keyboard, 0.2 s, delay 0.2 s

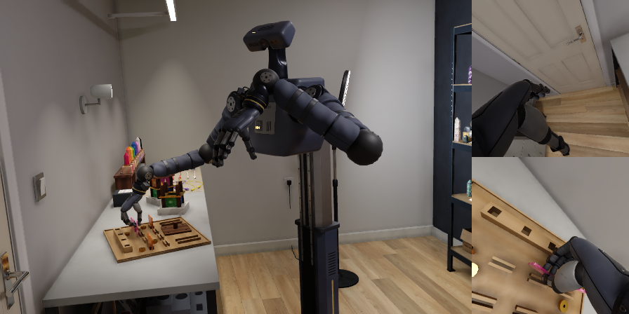R -467 559 1832, 19 98 9, -93 21 -30, 2, tips 15 34 125, 21 51 123, 5 50 120, -13 68 122, -28 70 110. L -14 189 1163, 0 100 0, 84 0 54, 96, tips 15 12 123, 21 -106 124, 4 -106 125, -13 -107 122, -28 -104 102. Base. Camera 625, -1 16 99, 100 6 0

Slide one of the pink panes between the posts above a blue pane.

R> d2 r28 w19 e1 x2
